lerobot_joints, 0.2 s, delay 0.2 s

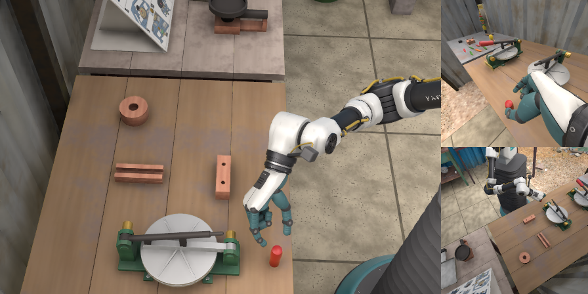R joints 7 40 119 64 -65 35, 479 -233 104, 1 67 -75, 100 0 1, 26, tips 15 18 124, 15 75 125, 6 43 74, -10 40 66, -21 39 60. Torso joints 329. Base. Camera 827 159 1148, -28 -51 -82, -89 46 1
{"j1.pos": 7.1, "j2.pos": 40.4, "j3.pos": 118.9, "j4.pos": 64.1, "j5.pos": -65.0, "j6.pos": 34.9, "grip.pos": 27, "thumb_x.pos": 14.7, "thumb_y.pos": 18.3, "thumb_z.pos": 124.2, "index_x.pos": 14.8, "index_y.pos": 74.9, "index_z.pos": 124.9, "middle_x.pos": 6.1, "middle_y.pos": 43.4, "middle_z.pos": 74.1, "ring_x.pos": -9.6, "ring_y.pos": 40.0, "ring_z.pos": 65.8, "little_x.pos": -21.4, "little_y.pos": 39.1, "little_z.pos": 59.5, "t1.pos": 328.6, "forward.pos": 0.0, "left.pos": 0.0, "turn_left.pos": 0.0}

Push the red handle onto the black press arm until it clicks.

{"j1.pos": 6.9, "j2.pos": 39.7, "j3.pos": 118.6, "j4.pos": 63.5, "j5.pos": -65.1, "j6.pos": 34.4, "grip.pos": 27, "thumb_x.pos": 14.0, "thumb_y.pos": 18.0, "thumb_z.pos": 124.1, "index_x.pos": 14.8, "index_y.pos": 74.0, "index_z.pos": 124.8, "middle_x.pos": 6.6, "middle_y.pos": 43.4, "middle_z.pos": 74.4, "ring_x.pos": -9.7, "ring_y.pos": 40.5, "ring_z.pos": 65.7, "little_x.pos": -21.6, "little_y.pos": 39.2, "little_z.pos": 59.5, "t1.pos": 328.6, "forward.pos": 0.1, "left.pos": 0.0, "turn_left.pos": 0.0}
